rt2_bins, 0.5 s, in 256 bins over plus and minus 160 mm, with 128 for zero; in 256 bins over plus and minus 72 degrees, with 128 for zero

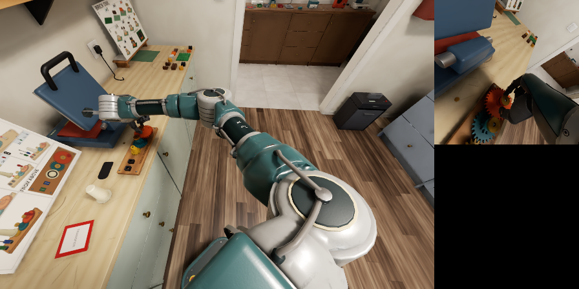R 696 -110 65, 0 0 -100, 78 -62 0, 15, tips 14 26 124, 17 67 125, 7 45 63, -10 43 56, -22 42 51. Base. Camera 110 -52 573, 45 -40 -80, -66 -75 0

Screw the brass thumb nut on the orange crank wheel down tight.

0 128 128 128 127 127 172 228 129 133 128 125 131 128 127 127 137 128 126 136 128 126 135 128 128 128
